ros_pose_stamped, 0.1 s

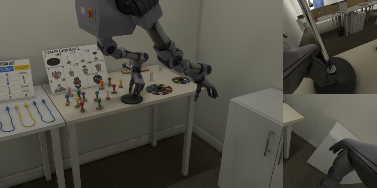R 605 16 890, 0 0 -100, 100 0 0, 96, tips 15 -12 123, 26 105 124, 5 106 125, -16 106 122, -40 102 103. L 311 358 843, -36 1 -93, 0 100 1, 33, tips 15 -23 124, 23 -71 126, 5 -71 125, -11 -41 65, -27 -38 58. Base. Camera -495 -1166 1608, 45 79 -41, 87 -49 1
right_pose: {position: {x: 0.6049, y: 0.0164, z: 0.8902}, orientation: {x: -0.707, y: -0.707, z: 0.000, w: 0.000}}
right_gripper: {position: 0.0960}
right_thumb: {thumb_x: 0.0150, thumb_y: -0.0120, thumb_z: 0.1231}
right_index: {index_x: 0.0259, index_y: 0.1054, index_z: 0.1244}
right_middle: {middle_x: 0.0050, middle_y: 0.1063, middle_z: 0.1253}
right_ring: {ring_x: -0.0161, ring_y: 0.1062, ring_z: 0.1217}
right_little: {little_x: -0.0397, little_y: 0.1020, little_z: 0.1032}
left_pose: {position: {x: 0.3112, y: 0.3579, z: 0.8433}, orientation: {x: 0.002, y: -0.983, z: -0.005, w: 0.183}}
left_gripper: {position: 0.0334}
left_thumb: {thumb_x: 0.0153, thumb_y: -0.0226, thumb_z: 0.1243}
left_index: {index_x: 0.0226, index_y: -0.0713, index_z: 0.1257}
left_middle: {middle_x: 0.0050, middle_y: -0.0708, middle_z: 0.1253}
left_ring: {ring_x: -0.0114, ring_y: -0.0405, ring_z: 0.0652}
left_little: {little_x: -0.0272, little_y: -0.0381, little_z: 0.0584}
base: {forward: 0.0000, left: 0.0000, turn_left: 0.000}

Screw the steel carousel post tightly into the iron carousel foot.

right_pose: {position: {x: 0.6042, y: 0.0167, z: 0.8899}, orientation: {x: -0.707, y: -0.707, z: 0.000, w: 0.000}}
left_pose: {position: {x: 0.3100, y: 0.3587, z: 0.8433}, orientation: {x: 0.231, y: -0.956, z: 0.042, w: 0.177}}
left_thumb: {thumb_x: 0.0152, thumb_y: -0.0227, thumb_z: 0.1243}
left_index: {index_x: 0.0222, index_y: -0.0713, index_z: 0.1257}
left_ring: {ring_x: -0.0114, ring_y: -0.0400, ring_z: 0.0663}
left_little: {little_x: -0.0274, little_y: -0.0381, little_z: 0.0586}
base: {forward: 0.0001, left: 0.0000, turn_left: 0.000}
